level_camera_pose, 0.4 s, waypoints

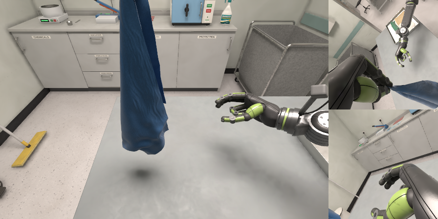R 171 316 344, -95 31 2, 1 -1 100, 49, tips 15 15 124, 24 79 125, 6 79 125, -10 40 66, -22 39 59. L -44 -25 293, -3 98 19, -99 -2 -10, 0, tips 14 -42 125, 25 -47 125, 6 -48 126, -10 -43 56, -22 -42 51. Base. Head 0 42. Camera 1346, 0 67 74, 100 0 0
R543579336405531502501499600049t500500500i500500500m500500500r500500500l500500500 L489494323497598519401498490000t500500500i500500500m500500500r500500500l500500500 B500500500 E500500

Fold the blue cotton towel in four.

Rr500500499l500501500 L489494322502598517401499513001t505470485i494513494m498515491r499501500l500500501
